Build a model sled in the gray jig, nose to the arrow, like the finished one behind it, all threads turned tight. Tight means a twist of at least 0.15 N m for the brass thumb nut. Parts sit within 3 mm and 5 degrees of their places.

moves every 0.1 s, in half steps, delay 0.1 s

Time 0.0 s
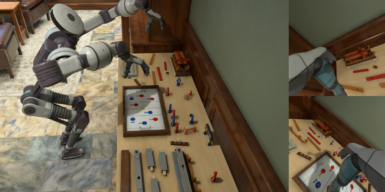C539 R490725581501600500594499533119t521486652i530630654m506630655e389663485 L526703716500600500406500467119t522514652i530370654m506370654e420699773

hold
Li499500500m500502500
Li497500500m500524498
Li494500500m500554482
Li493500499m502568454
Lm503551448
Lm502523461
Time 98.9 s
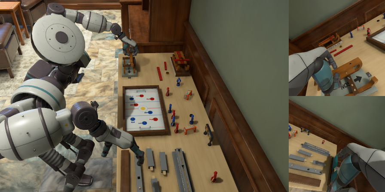C539 R482695391501600500599499484119t521486652i530630654m506630655e351649347 L475749686501600492400500492007t524462633i527425635m509444579e347657666

L455548533500496502500
L478552518
L493544507
L500526500
hold
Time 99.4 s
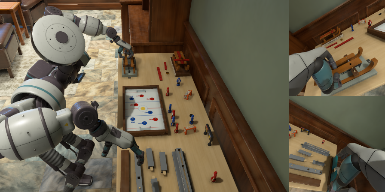C539 R482695392501600500599499484119t521486652i530630654m506630655e351649347 L467761692500600492401499490007t524462633i527425635m509444579e341662665

hold
hold
hold
L500504502499500504500
L500508502495502507500
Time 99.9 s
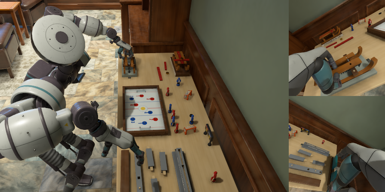C539 R482695391501600500599499484119t521486652i530630654m506630655e351649347 L466761692499600491401498490007t524462633i527425635m509444579e342662665

L500510502i502509495
L500510500
L500508498
L500506498
L500506500
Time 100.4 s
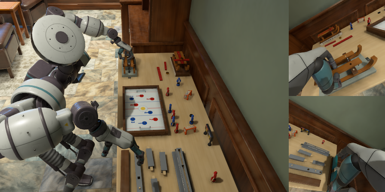C539 R482695392501600500599499484119t521486652i530630654m506630655e351649347 L466763692497599490401496491007t524462633i527425635m509444579e343663666

L500506500
hold
L500504500
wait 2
Lt501496499i501504498
L500502500t500499500i500499500
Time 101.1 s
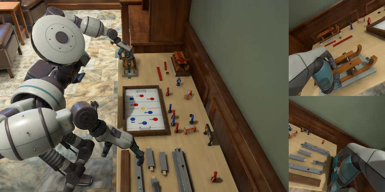C539 R482695391501600500599499484119t521486652i530630654m506630655e351649347 L466764692497599490401496491007t524462633i527425635m509444579e343663666

Lt500501500
L500500500
Lt500502499i500498500
L502498500t500502500i500498500
L502494500t500505500i499494500m500500501
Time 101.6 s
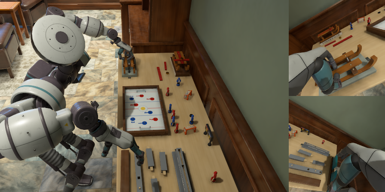C539 R482695391501600500599499484119t521486652i530630654m506630655e351649347 L466764692497599490401496491009t524463633i527424635m509444579e343663666

L500490500t500507501i499491500m500501506
L498480500t500505500i499492500m500502509
L500470500t500502500i499496500m500502509
L506456499m500500507e493492495
L516446498m500500505e497490496
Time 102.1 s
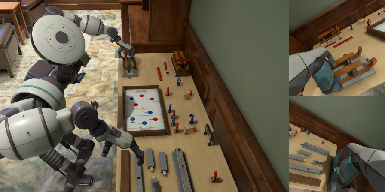C539 R482695392501600500599499484119t521486652i530630654m506630655e351649347 L467759692497599490401496491019t524469633i526415635m509446587e342662665

L549444492
L585450485502502500500t500502500i500498500m500500502
L608464481i500497500
L619478482502500498500
L621486481
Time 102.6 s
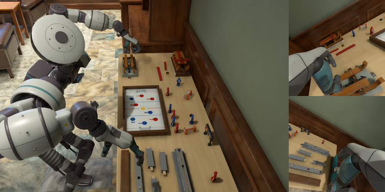C539 R482695391501600500599499484119t521486652i530630654m506630655e351649347 L486745688497600491400496491021t524471633i525413635m509446593e358658671

L620488479501502496500
L620492479
L620496479e599538525
L620502479501500496500e596546521
L614512480503500495500e592550516
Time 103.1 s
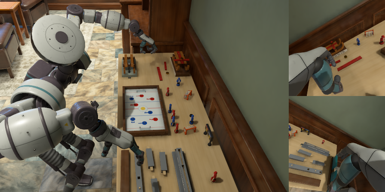C539 R482695391501600500599499484119t521486652i530630654m506630655e351649347 L516743683498600491400497492021t524471633i525412635m509446593e380664677

L589536486
L561560490
L532568495
L510572498
L500572500
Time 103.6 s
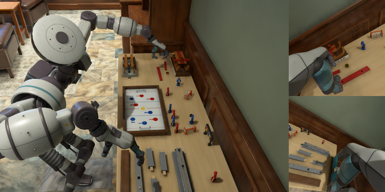C539 R482695392501600500599499484119t521486652i530630654m506630655e351649347 L537756680499600492400499492021t524471633i525412635m509446593e401676680

L498570502
L498564502
L500552500
L498530500
hold
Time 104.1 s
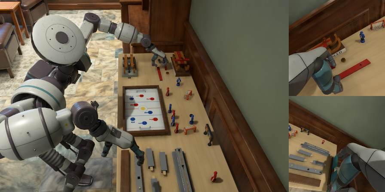C539 R482695392501600500599499484119t521486652i530630654m506630655e351649347 L537772680500600492400499492021t524471633i525412635m509446593e404678680

hold
hold
L502512488t500498500i500501500
L503526477
L502534475t500495499i500504499m500500498
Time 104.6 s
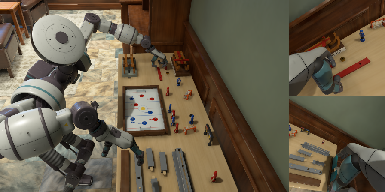C539 R482695391501600500599499484119t521486652i530630654m506630655e351649347 L537774679500600492400499492021t524471633i525412635m509446593e405678680

L503536479t500501500i499500500m500500501
L500534486t500497499i500503499m500500499
L499528494t500502501i500500501m500500501
L500516498t500499500i500502500
Lt500502501i500499501
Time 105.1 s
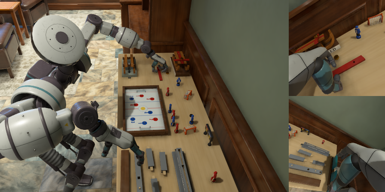C539 R482695391501600500599499484119t521486652i530630654m506630655e351649347 L538782674500600492400499492017t524468633i525415634m509446592e408681680

L500500500t500501500
Lt500499500i500501500
Lt500495500i501505500
hold
Li501505500
Lt500498500i500505500
hold
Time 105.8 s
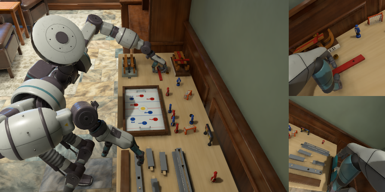C539 R482695392501600500599499484119t521486652i530630654m506630655e351649347 L538783674500600492400499492011t524464633i526421635m509446593e408681680

Lt500498500i500504501
Lt499500500i500499500
Lt500499499i500503499m500500499
Lt500495497i501506497m500500496
Lt501492496i502509496
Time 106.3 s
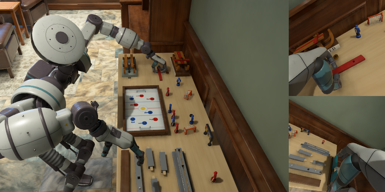C539 R482695391501600500599499484119t521486652i530630654m506630655e351649347 L538783674500600492400499492009t524463633i526423635m509446593e408681680

Lm500500496
Lt501491497i502509496m500500496
Lm500500496
Lt501491497m500500496
L500496500m500500496
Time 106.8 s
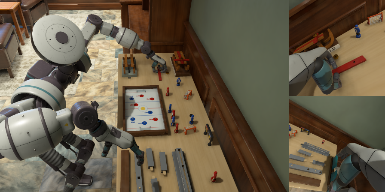C539 R482695391501600500599499484119t521486652i530630654m506630655e351649347 L538783674500600492400499492006t524462633i527425635m509446585e408681680

L500474500
L500448500i501510496m500500496
L500422500e476486502
L500402500
L500396502m500499498
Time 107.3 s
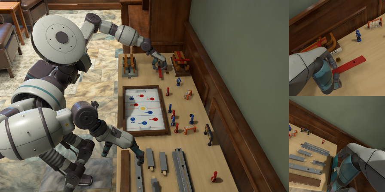C539 R482695391501600500599499484119t521486652i530630654m506630655e351649347 L538770674500600492400500492006t524462633i527425635m509446580e403677680

L494400503
L477404508498500500500
L450414518
L419442527496500499500
L398470534494498499500e407458486
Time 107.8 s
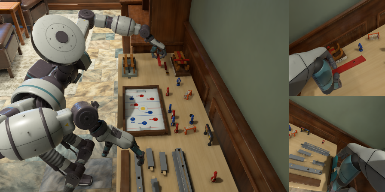C539 R482695391501600500599499484119t521486652i530630654m506630655e351649347 L530745677501600492400500492007t524462633i527425636m509445579e389667679

L387492540494498501500e402468483
L385504540494498501500e404478481
L385510540494498501500e406484478
L385514540494498501500e407494476
L387516540494498501500e407504474
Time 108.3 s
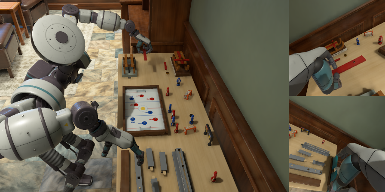C539 R482695392501600500599499484119t521486652i530630654m506630655e351649347 L500744687501599487400500490007t524462633i527425636m509445578e362661673

L388522538e413510473
L402530534496498503500e428518477
L419540529496498503500e445522482
L452546518
L479544507
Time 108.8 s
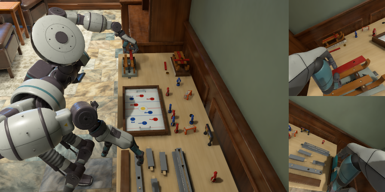C539 R482695391501600500599499484119t521486652i530630654m506630655e351649347 L474752696502599484401500488007t524462633i527425636m509445578e344666668

L496528501
hold
L500500500
hold
hold
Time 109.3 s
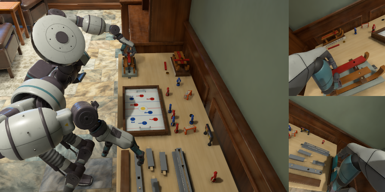C539 R482695391501600500599499484119t521486652i530630654m506630655e351649347 L472757696501599484401499488007t524462633i527425636m509445578e345667668

L502504500498502500500
L504508499496504499500
L502510500
L500512500
L500510500
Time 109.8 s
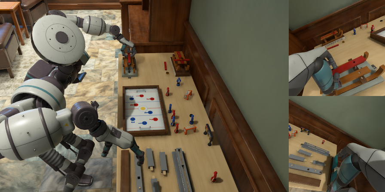C539 R482695392501600500599499484119t521486652i530630654m506630655e351649347 L473758696501598482400499490007t524462633i527425636m509445578e345670669

L500510500
L498510500
L498510502
L500506502
hold
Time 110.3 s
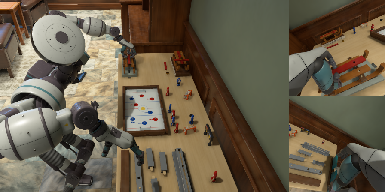C539 R482695391501600500599499484119t521486652i530630654m506630655e351649347 L472761696501598482400499490007t524462633i527425636m509445578e346671669

hold
hold
Lt502491497i502510494
hold
L500502498
L500504498
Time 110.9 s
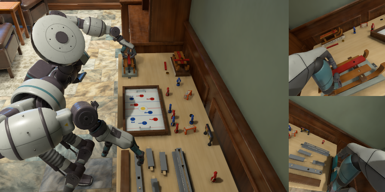C539 R482695392501600500599499484119t521486652i530630654m506630655e351649347 L473761696501598482400500490007t525462633i527426635m509445578e346671669

L500508500
L500508500
L500506500
hold
hold
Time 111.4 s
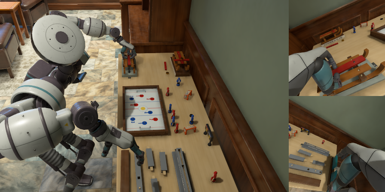C539 R482695392501600500599499484119t521486652i530630654m506630655e351649347 L473763696501598482400500490007t525462633i527426635m509445578e346671669

hold
Lt501495499i501505498
Lt499500500i500501500
Lt500501500i500499500
hold
Lt500502500i500498500
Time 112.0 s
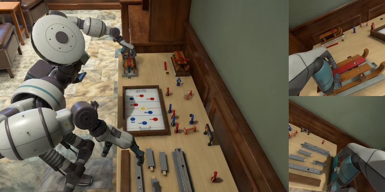C539 R482695391501600500599499484119t521486652i530630654m506630655e351649347 L473763696501598482400499490007t525463633i527425635m509445578e346671669

Lt500503500i499495500m500501504
Lt500507501i499492500m500501506
Lt500507501i499492500m500502509
Lt499505500i499494500m500500508
Lt499503500m500500507
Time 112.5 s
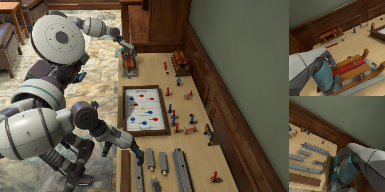C539 R482695391501600500599499484119t521486652i530630654m506630655e351649347 L473763696501598482400500490017t525469634i526417635m509447586e346671669

Lm500499505
hold
hold
Lm500500501
L500496500
L500492500t501500500
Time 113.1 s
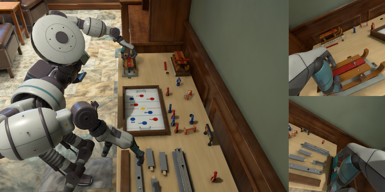C539 R482695391501600500599499484119t521486652i530630654m506630655e351649347 L473763696501598482400499490020t524471633i525415635m509446592e346671669

L500484500t500499500
L502474500t500498500
L504462501500498500500t500498500
L508452501500494500500
L529446502502484502500t500503500i499496500e510472498
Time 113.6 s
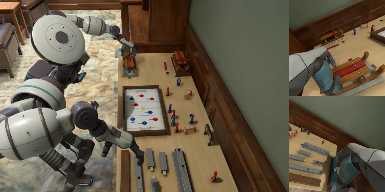C539 R482695392501600500599499484119t521486652i530630654m506630655e351649347 L473757696501598482401500490019t524470633i525415635m509446593e345669668

L559448503504468501500t500506500i499494500e527476506
L580456506507458503500e546464511
L584468507507454503500e571440511
L584478505506454501500e582434509
L586484505506454501500e583460513
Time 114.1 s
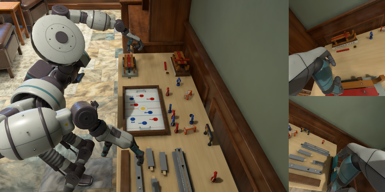C539 R482695392501600500599499484119t521486652i530630654m506630655e351649347 L488745698504599486408498460027t524475633i525409635m509446593e355659670

L592484506507450503500e583512526
L601484509507446503500e594538532
L609488509509442505500e618550532
L613492511509438507500e636564529
L611496509507440507500e643582522
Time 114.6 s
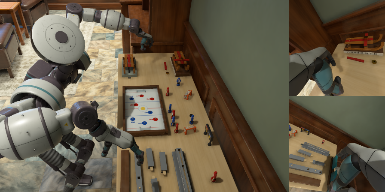C539 R482695392501600500599499484119t521486652i530630654m506630655e351649347 L514740700505600493437498422027t524475633i525409635m509446593e381661677

L600500507507448505500e635586511
L590504506507452505500e634592499
L582518507505454507500e634610489
L576546508503456508500e630628478
L557566505503468506500
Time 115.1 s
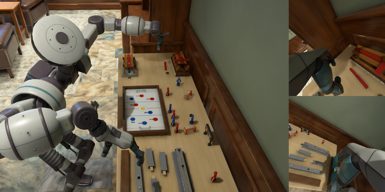C539 R482695391501600500599499484119t521486652i530630654m506630655e351649347 L540740702502600498482498402027t524475633i525409635m509446593e417685679

L532578499505484503500
L508574499504494501500
L498572498
L498564500
L502560500
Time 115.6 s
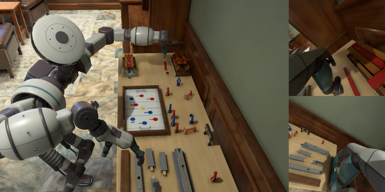C539 R482695391501600500599499484119t521486652i530630654m506630655e351649347 L548759703500600500498500400027t524475633i525409635m509446593e431701675

L502542500
hold
L498500500
hold
hold
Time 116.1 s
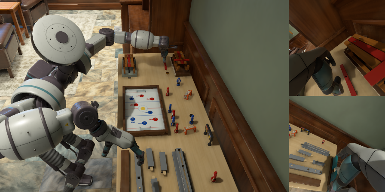C539 R482695391501600500599499484119t521486652i530630654m506630655e351649347 L548768703500600500497500400027t524475633i525409635m509446593e431703674

L510512498
L522528499500500498500
L530538499
L530538499
L526536498
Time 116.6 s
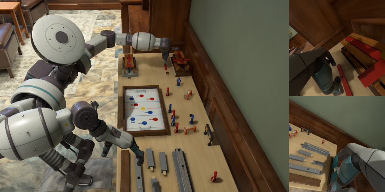C539 R482695391501600500599499484119t521486652i530630654m506630655e351649347 L552773703500600500497500400027t524475633i525409635m509446593e435708673

L518534499
L510530500e513508494
L504526499e504502497
L494518501
L484510500
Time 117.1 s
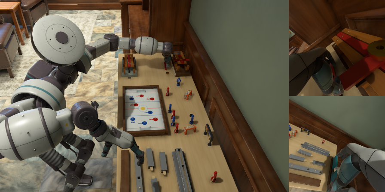C539 R482695391501600500599499484119t521486652i530630654m506630655e351649347 L556782703500600500497500400027t524475633i525409635m509446593e439713670

L480500501
L478498501
L480500499
L480500499
L484488500
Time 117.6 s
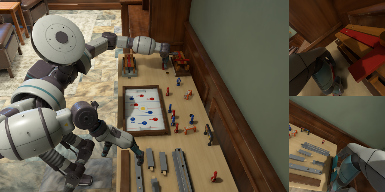C539 R482695391501600500599499484119t521486652i530630654m506630655e351649347 L551783703501600500497500400027t524475633i525409635m509446593e435710672

L492470501t500499500
L498460502498510500500t500496500i500504500
L498462502498530498500t500495500i501505500
L497472505498546498500t500495500
L495484505497558496500t500497499i500503499m500500499
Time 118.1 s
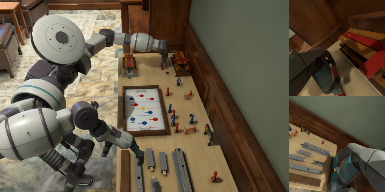C539 R482695391501600500599499484119t521486652i530630654m506630655e351649347 L549776703501600499487500401023t524472633i525412635m509446593e430703675

L495492505495564497500t500501500i500501500m499500500
L493496507495564497500
L495498505495566497500t500498499i500504499m500500499
L495498505495566495500t500499500i500500501m500500501
L495498507495560495500t500498500i500502500m501500500
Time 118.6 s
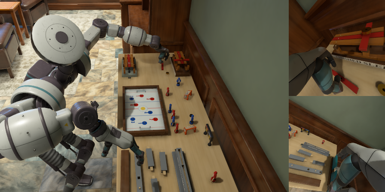C539 R482695391501600500599499484119t521486652i530630654m506630655e351649347 L547773704501600496430498428019t524470633i526416635m508446592e417684679

L495498509497554496500i500498501m500500501
L497502507497552496500i500499500
L497500507495550497500
L497500507495548497500
L497500507497548496500
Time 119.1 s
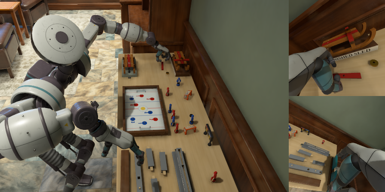C539 R482695391501600500599499484119t521486652i530630654m506630655e351649347 L546773705501600494406499466018t524469633i525415635m508446593e415682679

L497500507498548498500
L499500504498540498500
L500502500498522498500
hold
hold
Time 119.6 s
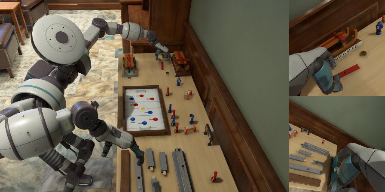C539 R482695392501600500599499484119t521486652i530630654m506630655e351649347 L546773707501600492400501502018t524469633i525415635m508446593e417687679

hold
L500512490500502500500i500501500
L501526480500504502500t500497499i500503499m500500499
L502536475500504502500t500499500i500502500m500499500
L503536479500504502500t500497499i500502499m500500499
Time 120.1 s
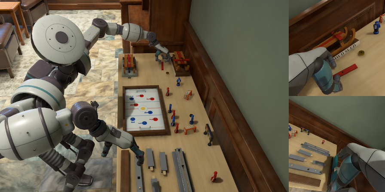C539 R482695391501600500599499484119t521486652i530630654m506630655e351649347 L546777704500600492400500504016t524468633i525416635m508446592e418689679

L500532488t500500501i500500501m500500501
L499526496
L500514500i500499500
L500506500
hold
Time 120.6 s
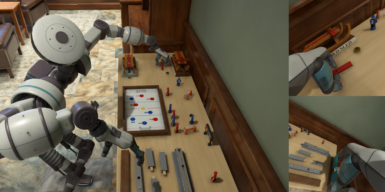C539 R482695392501600500599499484119t521486652i530630654m506630655e351649347 L546783701499600492400500506016t524467634i526416635m508446593e420691678

Lt500498499i500502500
Lt500495500i500504501
hold
Li501505500
Li501505500
Li501505500
